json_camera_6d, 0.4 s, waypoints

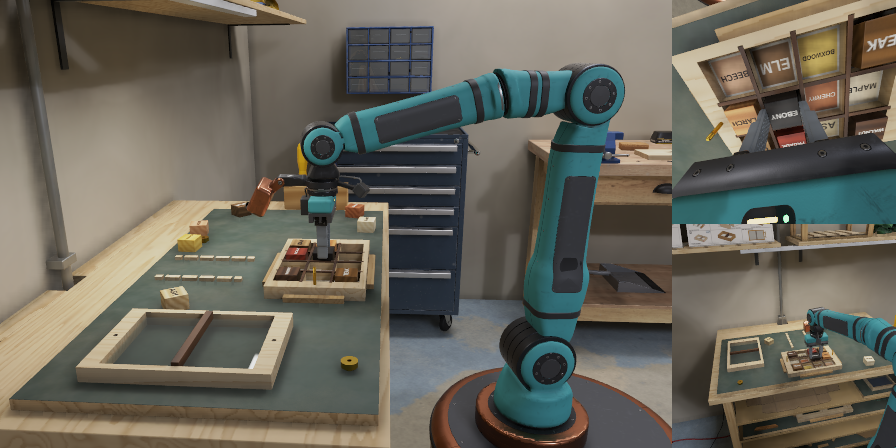R -26 52 1212, 2 96 29, -9 29 -95, 42. Base. Camera 466, -1 -96 -29
{"arm": {"position": [-0.026, 0.052, 1.212], "rotation": [0.996, 0.008, -0.087, -0.086, 0.294, -0.952], "gripper": 0.042}, "base": [0.000, 0.000, 0.000]}

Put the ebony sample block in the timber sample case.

{"arm": {"position": [-0.026, 0.056, 1.213], "rotation": [0.996, 0.009, -0.087, -0.086, 0.294, -0.952], "gripper": 0.057}, "base": [0.000, 0.000, 0.000]}
